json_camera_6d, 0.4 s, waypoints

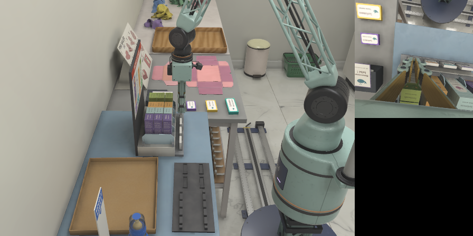R 19 -48 1559, 0 83 56, -2 56 -83, 6. Camera 914, 0 -83 -56
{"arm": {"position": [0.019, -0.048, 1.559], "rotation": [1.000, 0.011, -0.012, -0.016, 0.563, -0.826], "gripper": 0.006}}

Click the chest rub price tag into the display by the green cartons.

{"arm": {"position": [0.019, -0.038, 1.566], "rotation": [1.000, 0.013, -0.011, -0.017, 0.563, -0.826], "gripper": 0.000}}
